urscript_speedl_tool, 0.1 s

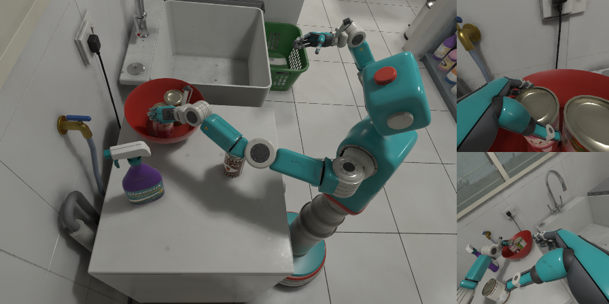R 289 542 737, -65 13 -75, -74 12 66, 63, tips 10 -8 81, 14 69 82, 3 70 83, -8 70 80, -19 69 68. L -141 706 591, -28 71 64, 95 12 29, 63, tips 10 10 80, 14 -67 83, 3 -66 83, -9 -66 80, -18 -61 71. Camera 1676, 8 84 54, 100 -10 0

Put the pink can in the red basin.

speedl(in_tool([0.000, 0.000, 0.000, 0.00, 0.00, 0.00]), a=5) # right
rq_move(0) # right
set_thumb([0.000, 0.000, 0.000]) # right
set_index([0.000, 0.000, 0.000]) # right
set_middle([0.000, 0.000, 0.000]) # right
set_ring([0.000, 0.000, 0.000]) # right
set_little([0.000, 0.000, 0.000]) # right
speedl(in_tool([0.035, -0.001, -0.085, 0.00, 0.00, 0.00]), a=5) # left
rq_move(0) # left
set_thumb([0.000, 0.087, -0.064]) # left
set_index([0.000, -0.154, -0.121]) # left
set_middle([0.000, -0.132, -0.100]) # left
set_ring([0.000, -0.110, -0.092]) # left
set_little([-0.020, -0.122, -0.106]) # left
